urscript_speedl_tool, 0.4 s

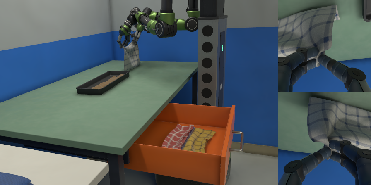R -47 211 2130, -45 90 1, 0 1 -100, 0, tips 0 2 142, 12 15 146, -12 15 145. L -137 211 1906, -32 90 31, -68 0 -73, 0, tips 0 -2 142, 12 -18 145, -12 -18 146. Base. Camera 1204, -1 28 96, 100 5 0

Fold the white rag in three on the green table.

speedl(in_tool([0.146, 0.043, 0.057, -0.05, 0.14, 0.01]), a=5) # right
rq_move(255) # right
set_thumb([0.000, 0.000, 0.000]) # right
set_index([0.000, 0.000, 0.000]) # right
set_middle([0.000, 0.000, 0.000]) # right
speedl(in_tool([0.145, -0.040, 0.057, 0.05, 0.14, -0.01]), a=5) # left
rq_move(255) # left
set_thumb([0.000, 0.000, 0.000]) # left
set_index([0.000, 0.000, 0.000]) # left
set_middle([0.000, 0.000, 0.000]) # left
set_base([0.000, 0.000, 0.000])
